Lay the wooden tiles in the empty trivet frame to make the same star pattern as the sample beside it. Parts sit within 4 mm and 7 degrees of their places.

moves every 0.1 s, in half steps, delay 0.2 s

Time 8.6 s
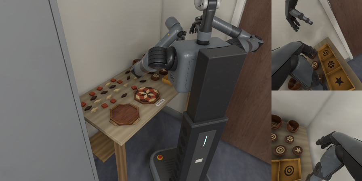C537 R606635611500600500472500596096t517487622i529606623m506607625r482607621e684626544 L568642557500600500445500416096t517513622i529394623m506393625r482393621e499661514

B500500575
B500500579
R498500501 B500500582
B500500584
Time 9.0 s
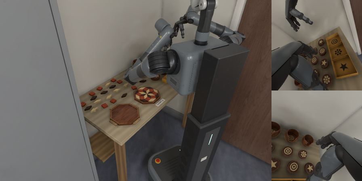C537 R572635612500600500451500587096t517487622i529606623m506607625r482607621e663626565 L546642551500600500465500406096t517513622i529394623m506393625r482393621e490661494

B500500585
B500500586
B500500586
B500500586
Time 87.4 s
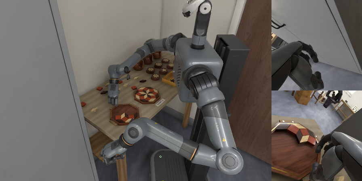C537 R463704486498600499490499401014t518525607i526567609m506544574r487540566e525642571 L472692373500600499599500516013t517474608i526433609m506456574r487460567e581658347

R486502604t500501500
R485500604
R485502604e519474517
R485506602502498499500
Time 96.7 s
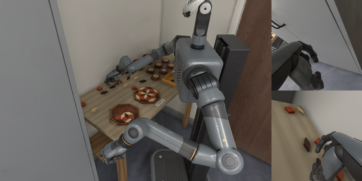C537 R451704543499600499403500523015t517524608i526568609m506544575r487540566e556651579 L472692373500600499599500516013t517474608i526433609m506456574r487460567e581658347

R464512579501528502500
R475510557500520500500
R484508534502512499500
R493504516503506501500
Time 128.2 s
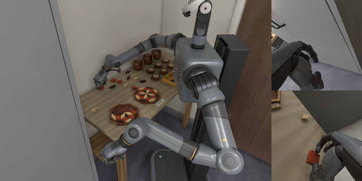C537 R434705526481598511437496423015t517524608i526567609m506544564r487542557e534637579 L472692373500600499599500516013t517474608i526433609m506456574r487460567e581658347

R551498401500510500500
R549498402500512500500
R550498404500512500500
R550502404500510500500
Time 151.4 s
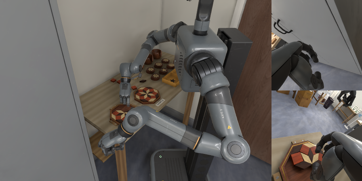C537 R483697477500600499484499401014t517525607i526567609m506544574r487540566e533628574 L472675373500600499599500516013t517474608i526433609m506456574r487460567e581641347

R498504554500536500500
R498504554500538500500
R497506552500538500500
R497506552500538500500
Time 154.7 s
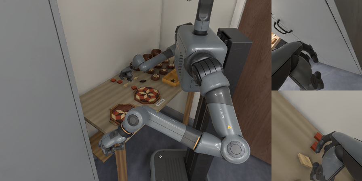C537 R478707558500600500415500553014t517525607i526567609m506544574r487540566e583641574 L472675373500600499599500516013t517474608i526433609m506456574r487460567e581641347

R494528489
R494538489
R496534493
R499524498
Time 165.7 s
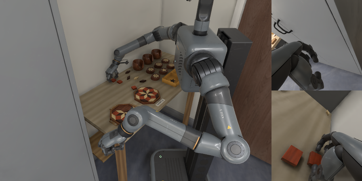C537 R449716572499600500427500431022t517520607i526573609m506544575r487540567e540623580 L472675373500600499599500516013t517474608i526433609m506456574r487460567e581641347

Rt500505500i500495500
Ri500495500
Rt500503500i500495500
Rt500499500i500499500
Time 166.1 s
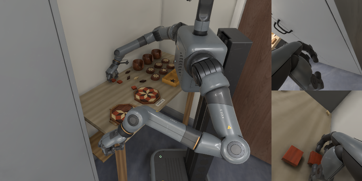C537 R449716572499600500427500431017t517523608i526569609m506544575r487540567e540623580 L472675373500600499599500516013t517474608i526433609m506456574r487460567e581641347

Rt500501499i500497498m500500499r500500499
Rm500500497r500500497
Rt501504499i500496499
Rm500500497r500500497
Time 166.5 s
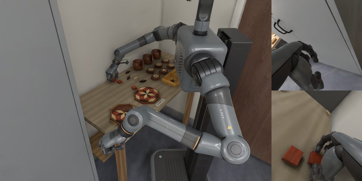C537 R449716572499600500427500431016t517523607i526567608m506544574r487540566e540623580 L472675373500600499599500516013t517474608i526433609m506456574r487460567e581641347

Rt500505499i499495499m500500497r500500497
Rt500506498i499494498m500500497r500500497
R500500500i499493498m500500497
R500490500t501507498m500500497r500501498
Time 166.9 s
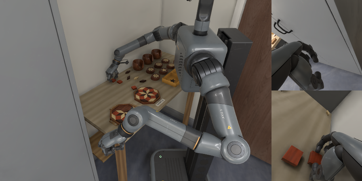C537 R449715572499600500427500431015t517524608i526567609m506544570r487540562e540623580 L472675373500600499599500516013t517474608i526433609m506456574r487460567e581641347

R501476497500498500500i499491497m500500497r500501498
R507456480500492500500t501508497i499491496m500500497r500501498
R518448458500486500500
R528460434500482500500m500501498r500501498
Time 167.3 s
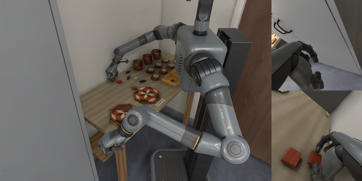C537 R450710571499600500429500429015t517524608i526567610m506544566r487541559e542619582 L472675373500600499599500516013t517474608i526433609m506456574r487460567e581641347

R537480413500480500500e513470511
R539492405500478500500
R539496405500478500500
R541502404499480498500
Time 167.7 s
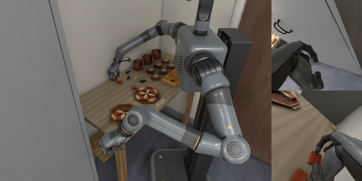C537 R457705554499600501440500420015t517524608i526567610m506545564r487542557e546613585 L472675373500600499599500516013t517474608i526433609m506456574r487460567e581641347

R541500404499480498500
R538498404500478500500
R538500404500478500500
R538500404497480499500e485508494
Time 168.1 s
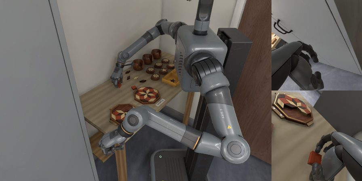C537 R465705533499600501454501411015t517524608i526567610m506545564r487542557e546613585 L472675373500600499599500516013t517474608i526433609m506456574r487460567e581641347

R539500405497480499500e484514493
R539500405500478500500
R541502404500478500500
R539504405500480500500
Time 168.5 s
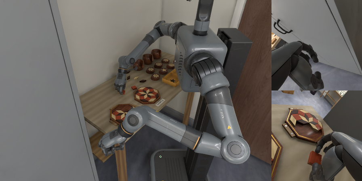C537 R474705512500600501468500405015t517524608i526567610m506545564r487542557e543617583 L472675373500600499599500516013t517474608i526433609m506456574r487460567e581641347

R538508408500480500500
R537514413500480500500
R533516423498482501500
R523514446498488501500
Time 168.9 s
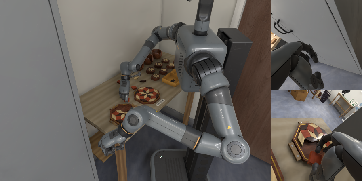C537 R482707492499600501483501401015t517524608i526567610m506545564r487542557e538626578 L472675373500600499599500516013t517474608i526433609m506456574r487460567e581641347

R514512467500494500500
R506506485
R503502496500498500500
hold
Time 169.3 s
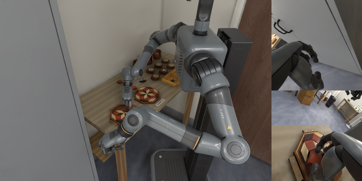C537 R485710483499600501489501401015t517524608i526567610m506545564r487542557e536631574 L472675373500600499599500516013t517474608i526433609m506456574r487460567e581641347

hold
R499502503498502501500
R499504503499504503500
R499510503
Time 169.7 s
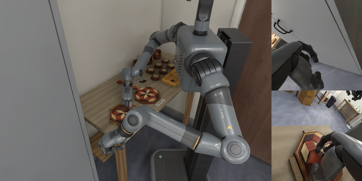C537 R485710484499600500489500401015t517524608i526567610m506545564r487542557e536631575 L472675373500600499599500516013t517474608i526433609m506456574r487460567e581641347

R500512500
R503510496
R504506495
R503506496
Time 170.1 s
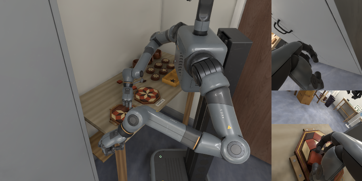C537 R486712484498600500488500401015t517524608i526567610m506545564r487542557e537632574 L472675373500600499599500516013t517474608i526433609m506456574r487460567e581641347

R502508499
hold
hold
hold
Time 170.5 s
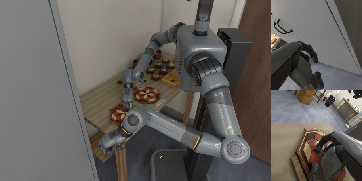C537 R486713483498600500488500401015t517524608i526567610m506545564r487542557e537633574 L472675373500600499599500516013t517474608i526433609m506456574r487460567e581641347

Rt501504499i500495498
Rt500501500i500499500
Rt500499500i500501500
Rt500498500i500502500
Rt500497500i500503500
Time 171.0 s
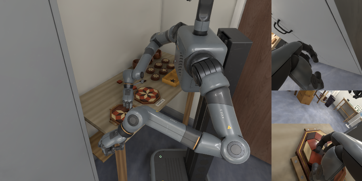C537 R486713483498600500488500401016t517524608i526567610m506545564r487542557e537633574 L472675373500600499599500516013t517474608i526433609m506456574r487460567e581641347

Rt500497500i500504500
Ri500504500
hold
hold
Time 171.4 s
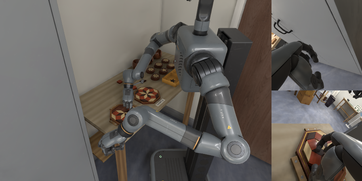C537 R486713483498600500488500401021t517520608i526571609m506545564r487542557e537633574 L472675373500600499599500516013t517474608i526433609m506456574r487460567e581641347

hold
R500488500500504500500t500503500i500498500m500499511r500498510
R501474502500508500500t500502499i500498499r500498509
R500462516500520500500t501505499i500496499m500500507r500499506
R498458533500530500500t501507498i500494498m500501498r500501498
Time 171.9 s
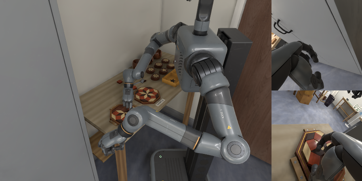C537 R486711483498600500486500401019t517521608i526571609m506543570r487540562e537633574 L472675373500600499599500516013t517474608i526433609m506456574r487460567e581641347

R496470550500536500500t500502500i500498500m500500501r500500501
R495488562500536500500i500499500
R496498566499538498500i500501501
R496500566500538500500i500499500
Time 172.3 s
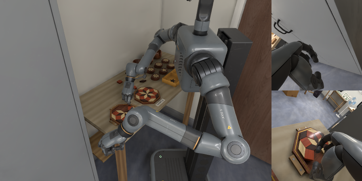C537 R485704493498600501461500408013t518526607i526567608m506544574r487540566e547627581 L472675373500600499599500516013t517474608i526433609m506456574r487460567e581641347

R497500565500536500500i500501501
R500500566500536500500
R502502565500536500500
R503502567500538500500
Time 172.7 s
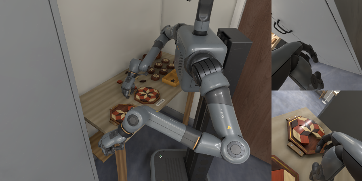C537 R485704508499600501437500422014t517525607i526568609m506544575r487540566e559622585 L472675373500600499599500516013t517474608i526433609m506456574r487460567e581641347

R503502567500538500500
R504502566500536500500
R504500566500536500500
R506500565501536502500
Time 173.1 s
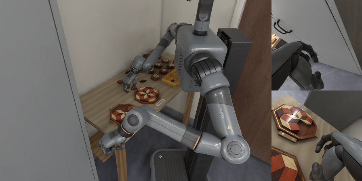C537 R486704522499600500418500443014t517525607i526568609m506544575r487540566e570619586 L472675373500600499599500516013t517474608i526433609m506456574r487460567e581641347

R507502567503538501500
R509502566502538499500
R509500566500536500500
R509500566500536500500
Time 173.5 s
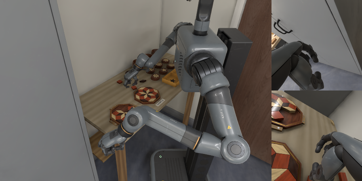C537 R487704537499600501405500468014t517525607i526568609m506544575r487540566e581619585 L472675373500600499599500516013t517474608i526433609m506456574r487460567e581641347

R511502565500538500500
R512500564500538500500
R515500565502536499500
R515502565502536499500
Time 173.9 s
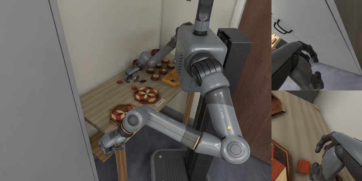C537 R489704549499600500400499491014t517525607i526568609m506544575r487540566e589620583 L472675373500600499599500516013t517474608i526433609m506456574r487460567e581641347

R515502565501536502500
R517502564500536500500e532514480
R519504563502538499500e527512483
R519504563502538499500e525518479
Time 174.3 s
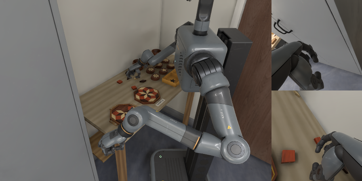C537 R493705565500600500402500522014t517525607i526568609m506544575r487540566e599623578 L472675373500600499599500516013t517474608i526433609m506456574r487460567e581641347

R520508562500536500500e524522478
R518512558500534500500e518522479
R516512546500528500500e513520482
R511508533502520499500e509514488
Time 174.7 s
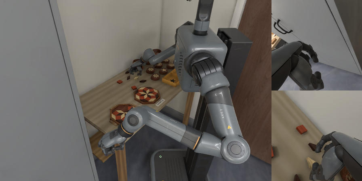C537 R497706579500600500412500548014t517525607i526568609m506544575r487540566e604627574 L472675373500600499599500516013t517474608i526433609m506456574r487460567e581641347

R507506517502510499500e503510494
Re501504497
hold
hold
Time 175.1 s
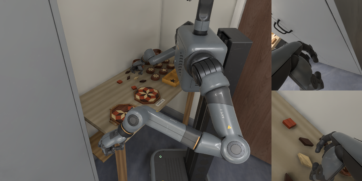C537 R499707583500600500417500556014t517525607i526568609m506544575r487540566e605629572 L472675373500600499599500516013t517474608i526433609m506456574r487460567e581641347

R497504495
R495512491
R491526489501500502500
R491536489
R496532493
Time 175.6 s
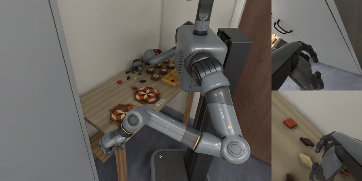C537 R498709582500600500417500556014t517525607i526568609m506544575r487540566e604632571 L472675373500600499599500516013t517474608i526433609m506456574r487460567e581641347

R498522496
R499512498
hold
hold
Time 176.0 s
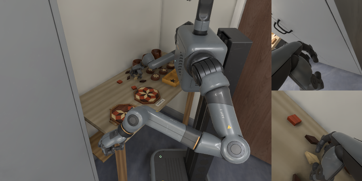C537 R497716581499600501417499556014t517525607i526568609m506544575r487540566e603636569 L472675373500600499599500516013t517474608i526433609m506456574r487460567e581641347

Rt500503500i500497500
Rt500505500i500495500
Ri500495500
Ri500495500
Ri500495500
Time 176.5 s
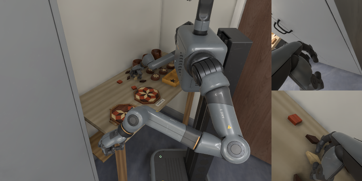C537 R497716581499600501417499556009t517528608i526564609m506544575r487540566e603636569 L472675373500600499599500516013t517474608i526433609m506456574r487460567e581641347

Rt500498500i500498499
Rt501502498i500496497m500500498r500500498
Rt501506497i500494496m500500497r500500497
Rt501507497m500500497
Rt501508497i500492497m500500497r500500497
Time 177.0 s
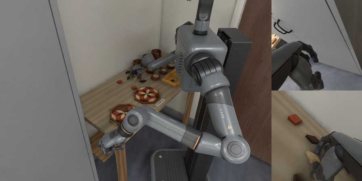C537 R497716581499600501417499556008t517528608i525562609m506544574r487540565e603636569 L472675373500600499599500516013t517474608i526433609m506456574r487460567e581641347

Rm500500497r500500497
Rm500500497r500500497
Rm500500497r500500497
R500498500
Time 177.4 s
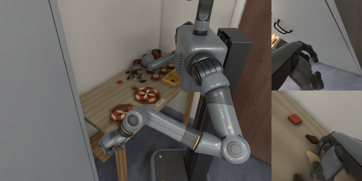C537 R497716581499600501417499556008t517528608i525562609m506544570r487540561e603636569 L472675373500600499599500516013t517474608i526433609m506456574r487460567e581641347

R500488500m500500497r500501497e500486512
R501472497500498500500e502478515
R496456477500494500500
R491448450500490500500m500501498r500501499
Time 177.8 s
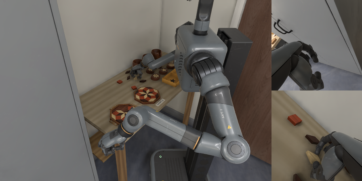C537 R497714581499600501417499556008t517528608i525562610m506544566r487541558e603634570 L472675373500600499599500516013t517474608i526433609m506456574r487460567e581641347

R485460424500488500500
R484480404500486500500e484514500
R481492396500484500500
R479498395500484500500
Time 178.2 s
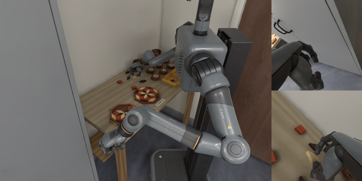C537 R495705568499600501413499549008t517528608i525562610m506545564r487542557e603633571 L472675373500600499599500516013t517474608i526433609m506456574r487460567e581641347

R479500395499486498500 L500500500
R479500393499486498500
R479500393498484501500e459542484
R480500394498484501500e455542481
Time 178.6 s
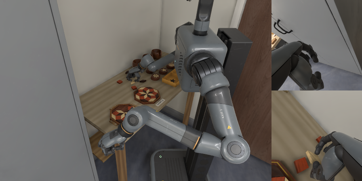C537 R491705545500600501408499539008t517528608i525562610m506545564r487542557e596643568 L472675373500600499599500516013t517474608i526433609m506456574r487460567e581641347

R481500396500486500500e454546475
R480500394500486500500e450548468
R480500394498484501500
R480500394497484499500
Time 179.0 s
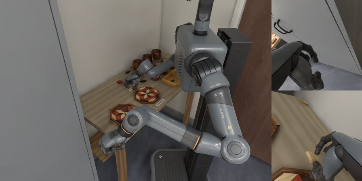C537 R487705525499600501405499530008t517528608i525562610m506545564r487542557e588650565 L472675373500600499599500516013t517474608i526433609m506456574r487460567e581641347

R481502396499486498500
R481506399500486500500
R483514402498486501500e448530456
R484518413498488501500
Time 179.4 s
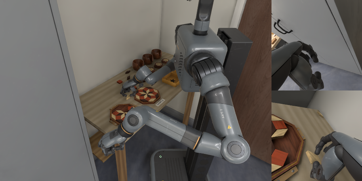C537 R482705499499600501402499518008t517528608i525562610m506545564r487542557e574662552 L472675373500600499599500516013t517474608i526433609m506456574r487460567e581641347

R489516438500490500500
R493512463500494500500
R498506483498496501500
hold
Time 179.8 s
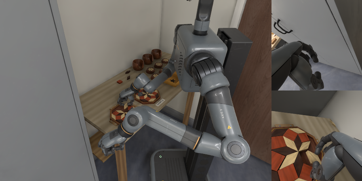C537 R479709483499600502400499510008t517528608i525562610m506545564r487542557e566666545 L472675373500600499599500516013t517474608i526433609m506456574r487460567e581641347

hold
hold
R501506502500502500500
R502510504500504500500
